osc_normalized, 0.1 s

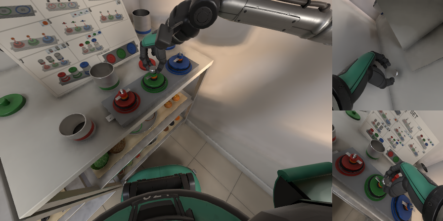R 498 -21 94, 4 5 -100, 66 75 6, 18, tips 14 30 124, 24 65 125, 6 62 125, -10 41 58, -21 41 53. L 683 481 49, 16 14 -98, -70 72 -1, 38, tips 15 -20 124, 23 -73 125, 6 -73 125, -10 -40 66, -22 -39 60. Base. Camera 181 -11 353, 49 -10 -87, -14 -99 4

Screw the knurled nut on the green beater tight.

[0.003, 0.002, 0.006, 0.001, -0.005, -0.290, 0.92, 0.000, 0.000, 0.000, 0.000, 0.000, 0.000, 0.000, 0.000, 0.000, -0.006, 0.005, -0.002, -0.002, 0.005, -0.011, 0.000, 0.000, 0.000, 0.000, 0.000, 0.000, 0.20, 0.000, 0.000, 0.000, 0.000, 0.000, 0.000, 0.000, 0.000, 0.000, 0.000, 0.000, 0.000, 0.000, 0.000, 0.000, 0.000, 0.000, 0.000]
